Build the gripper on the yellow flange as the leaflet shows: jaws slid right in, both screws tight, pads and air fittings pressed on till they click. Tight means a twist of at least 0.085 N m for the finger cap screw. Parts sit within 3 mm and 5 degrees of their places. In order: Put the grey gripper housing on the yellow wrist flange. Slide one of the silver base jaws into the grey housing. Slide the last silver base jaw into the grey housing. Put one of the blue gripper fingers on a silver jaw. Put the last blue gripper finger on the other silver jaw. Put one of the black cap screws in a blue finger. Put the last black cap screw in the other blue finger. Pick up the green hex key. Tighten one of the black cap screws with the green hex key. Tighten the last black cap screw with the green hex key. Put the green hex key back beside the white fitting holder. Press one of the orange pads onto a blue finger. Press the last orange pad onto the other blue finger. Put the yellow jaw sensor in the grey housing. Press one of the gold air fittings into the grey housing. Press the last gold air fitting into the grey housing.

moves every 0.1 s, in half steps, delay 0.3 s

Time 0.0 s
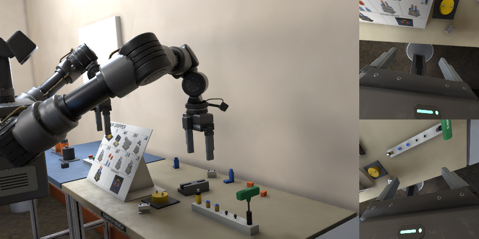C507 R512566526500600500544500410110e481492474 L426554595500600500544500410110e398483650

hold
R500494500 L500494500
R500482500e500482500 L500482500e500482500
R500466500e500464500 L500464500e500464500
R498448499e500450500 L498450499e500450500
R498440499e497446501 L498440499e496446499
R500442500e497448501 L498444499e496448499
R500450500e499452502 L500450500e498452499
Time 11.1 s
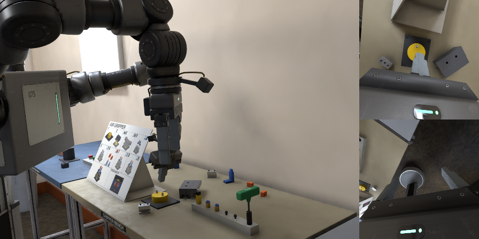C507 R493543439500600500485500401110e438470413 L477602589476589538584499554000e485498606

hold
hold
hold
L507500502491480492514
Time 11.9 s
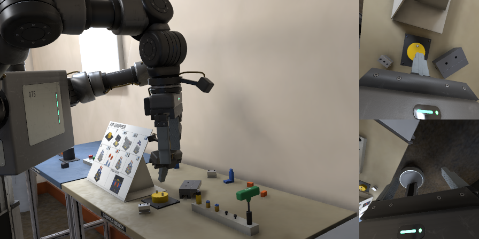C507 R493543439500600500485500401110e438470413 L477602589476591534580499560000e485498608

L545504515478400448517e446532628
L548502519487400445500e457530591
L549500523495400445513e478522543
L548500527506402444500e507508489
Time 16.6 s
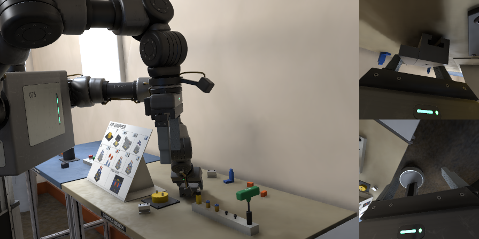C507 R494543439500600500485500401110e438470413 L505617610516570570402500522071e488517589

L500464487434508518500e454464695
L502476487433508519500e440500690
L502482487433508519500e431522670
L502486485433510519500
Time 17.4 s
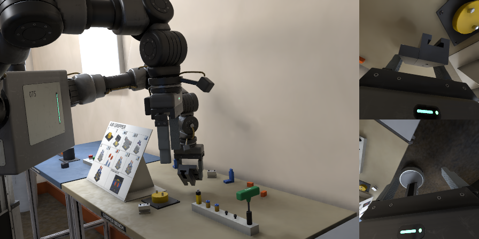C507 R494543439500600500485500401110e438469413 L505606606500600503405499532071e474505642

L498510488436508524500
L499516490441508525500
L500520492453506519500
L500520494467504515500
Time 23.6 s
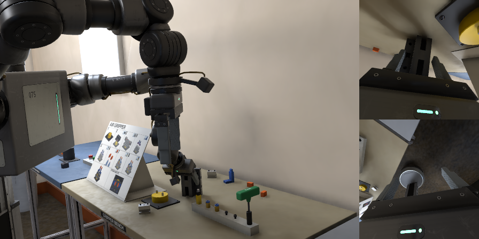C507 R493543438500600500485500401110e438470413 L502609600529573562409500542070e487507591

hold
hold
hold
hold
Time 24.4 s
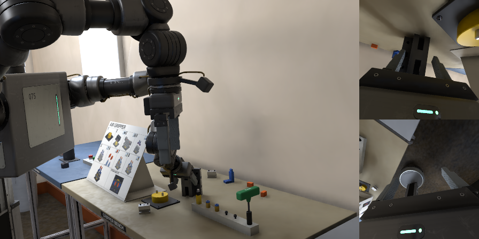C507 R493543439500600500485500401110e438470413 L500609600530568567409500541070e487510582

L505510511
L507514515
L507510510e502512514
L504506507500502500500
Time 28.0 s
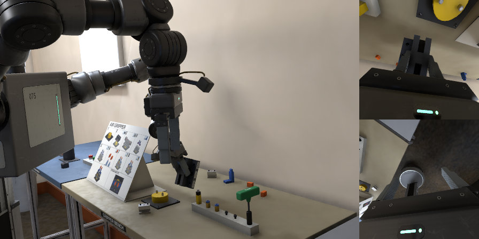C507 R493543439500600500485500401110e438470413 L498599597533592523444499583044e481494622

L476490484491562545500e489498518
L473492487495562545500e505496490
L471494488500562546500e521492460
L469496489504562547500e533492437
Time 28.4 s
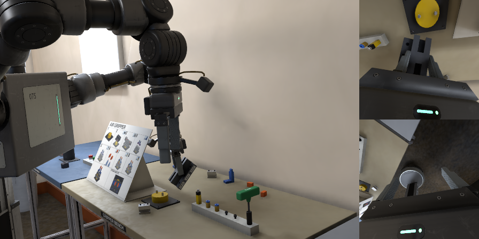C507 R493543439500600500485500401110e438470413 L494597595510599502482500598044e472498643

L468498491508562546500e540494414
L466500492514562544500e544500398
L464506492519560542500e544502379
L462508491523560541500e541502357
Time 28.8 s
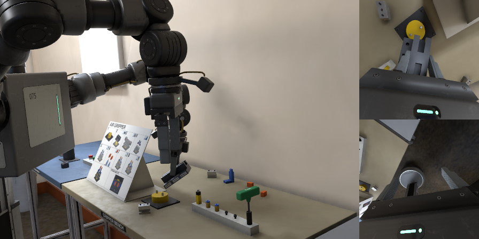C507 R494543439500600500485500401110e438470413 L488597593481598505522500597044e475497637

L462512491526560538500e534512347
L462514491527558533500e524526348
L464518490527550525500e514534370
L470516492522538518500e506532398
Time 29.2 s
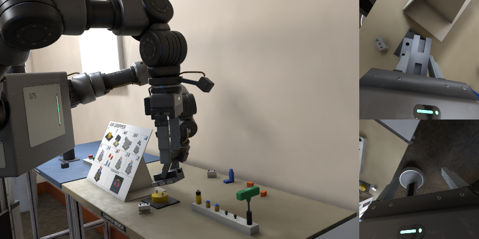C507 R494543439500600500485500401110e438470413 L482599592461587528559500581044e483497616

L477516501514522510500e502524445
L485512507
L488510510
L494506506
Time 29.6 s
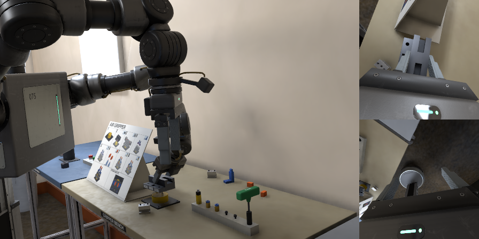C507 R493543439500600500485500401110e438470413 L475602590460574554581500559044e487503591

hold
L498498501
hold
hold
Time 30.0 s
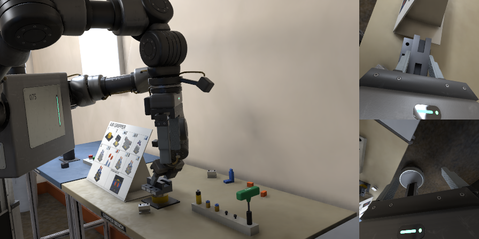C507 R494543439500600500485500401110e438470414 L474605592460573555582500558044e487505589

hold
L500500500
L497504499500498500500
L497506499
L497508499498498501500
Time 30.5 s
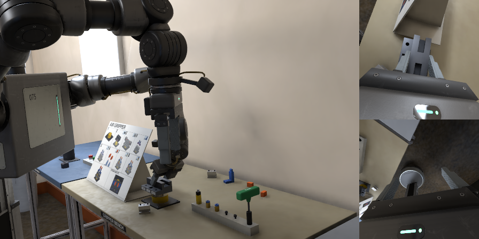C507 R493543439500600500485500401110e438470414 L473605592460573555581500558044e487505589

L498508501
L498508501
L500508500
L500508500
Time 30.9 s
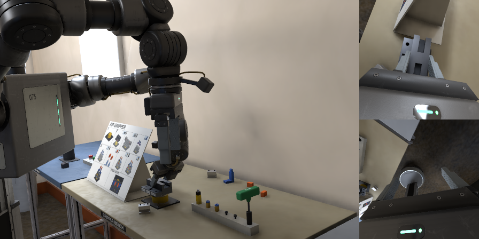C507 R493543439500600500485500401110e438470414 L473606592460574555581500559044e487507590

L500508500
L498508501
L498506501
L497502499502500499500
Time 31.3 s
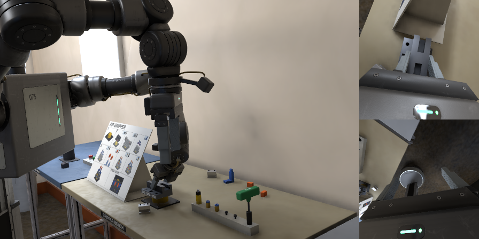C507 R493543439500600500485500401110e438470414 L473608592460574554581501559044e487508590

hold
hold
L500500500
hold
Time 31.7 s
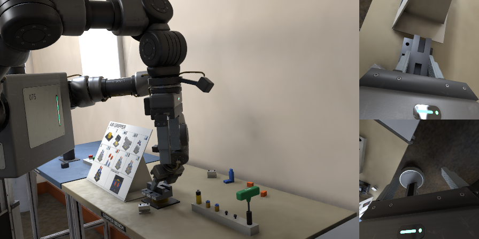C507 R493543439500600500485500401110e438470414 L473609592460574555581500559044e487509589

hold
L498500501500500500515
L498500501498500501514
hold
L501500502500500500500
L500498500
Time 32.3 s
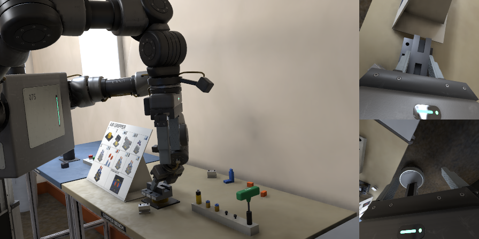C507 R493543439500600500485500401110e438470414 L473609592460574555581500559044e487510589

L500492500
L500482500
L500468500
L500454500500498500495
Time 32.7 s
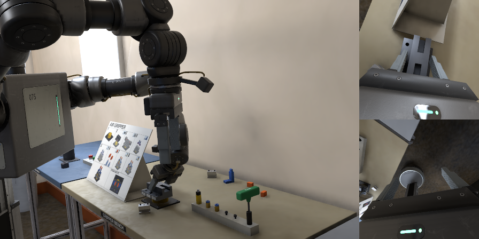C507 R493543439500600500485500401110e438470414 L473610592460574554581500559058e487509589

L498436494497492499500e493442511
L493428485497480497495e488424516
L489438464493456492500e489436539
L482464443490432488500e492470569
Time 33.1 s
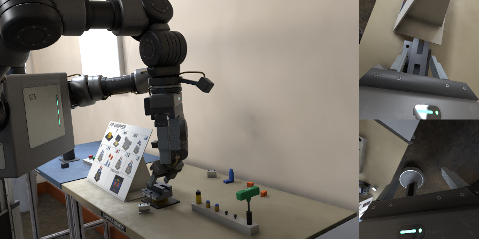C507 R493543439500600500485500401110e438470414 L473604592460574554581500559053e487505590

L482496430487416485500e496506595
L483522426488410483496
L483544426492410481500
L481556426494414481500
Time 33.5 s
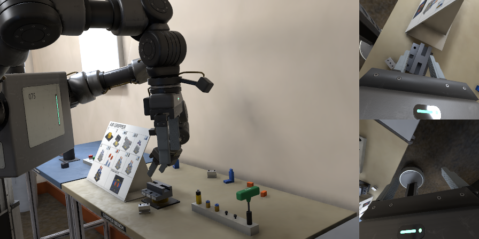C507 R493543439500600500485500401110e438470413 L471593585452578540564499577048e485494597

L477562440497430484500
L476562457498452488500
L478548476498476494500
L482528489
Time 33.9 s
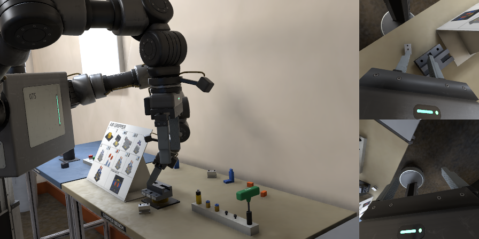C507 R493543439500600500485500401110e438470413 L468600572449586507512499599044e485503615

L488512495499498498500
L491506499
hold
hold
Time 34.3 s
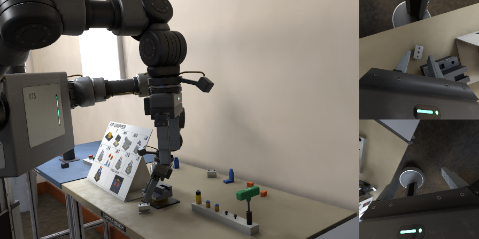C507 R493543439500600500485500401110e438470413 L464609566453588496491500600044e484512620

hold
L500514500
L498526501
L497538499
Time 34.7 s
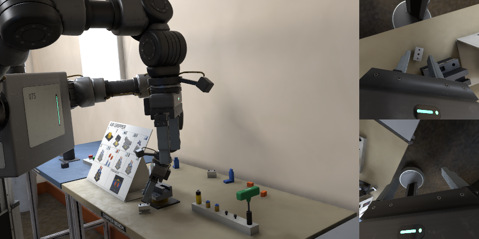C507 R493543439500600500485500401110e438470413 L463609566453588496491500600044e484513620

L500538500
L500530500
L500516500
L500506500
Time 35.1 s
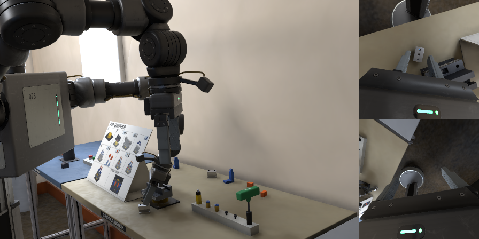C507 R493543439500600500485500401110e438470413 L463614566453588496491500600044e484516619

L500502500500500500460
L498500501500500500460
L498500501500500500460
L498500501500500500460
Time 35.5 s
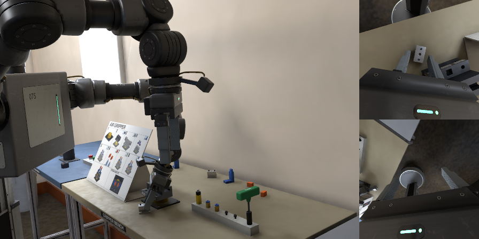C507 R493543439500600500485500401110e438470413 L463618566453588496491500600044e485519618

L500500500
hold
L500496500
L499486503500504500500e501484497
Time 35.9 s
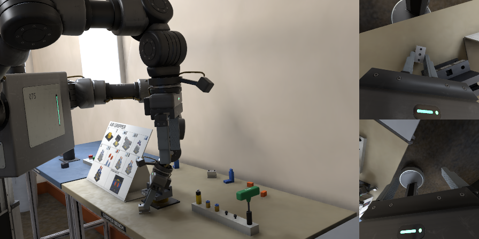C507 R493543439500600500485500401110e438470413 L463618566453588496491500600024e485519618

L500468506500510500500e503468497
L499446511500520500500e502450493
L500426515500528500500e500438492
L498416521500534500500e497426490
L499414532500540500500
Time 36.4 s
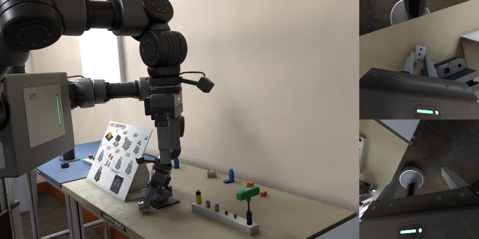C507 R494543439500600500485500401110e438470413 L463614567453588497494500600024e485517618

L499428551501546502500
L500444567501554502500
L499466584501556502500
L499482592500558500500
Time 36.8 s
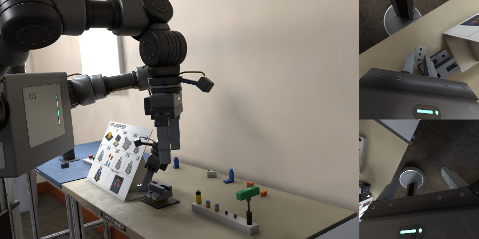C507 R493543439500600500485500401110e438470413 L463599571454589508518500598024e484504616

L499494597500556500500
L500498594500556500500e488478516
L501510590502554499500
L500522582502548499500
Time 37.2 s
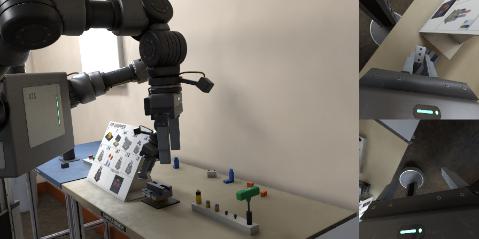C507 R493543439500600500485500401110e438470413 L463593587460588524552501586024e482494618

L501536556502534499500
L502544533500520500500
L501540510
L503530501
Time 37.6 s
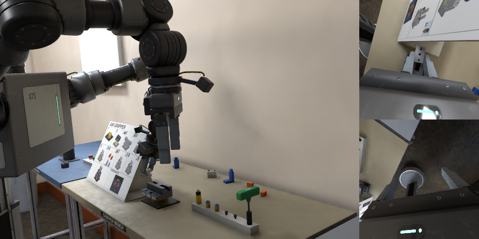C507 R493543439500600500485500401110e438470413 L462596603470588536577500564024e480492622

L501518496
L501510496
hold
hold
